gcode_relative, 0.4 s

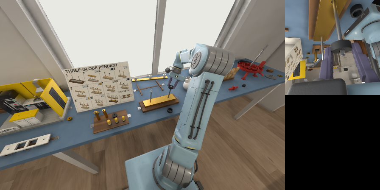R 471 -193 1014, -26 46 -85, -87 -49 0, 31. Base. Camera 18 158 1430, 69 -23 -69, -32 -95 0

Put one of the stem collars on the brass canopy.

G91 G1 X0.1 Y-0.1 Z-16.2 A0.0 B0.0 C0.0 S14.4
